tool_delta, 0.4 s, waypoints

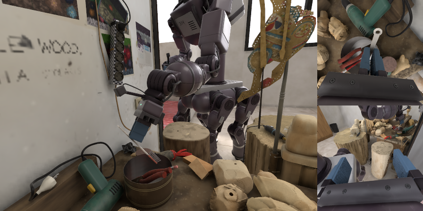R 103 67 1224, 24 7 -97, -96 -10 -25, 94. L -75 204 429, -46 82 -35, -31 22 92, 6. Camera 342, -1 26 96, 100 6 0

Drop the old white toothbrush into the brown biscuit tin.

R500500500 L466508534500500500494
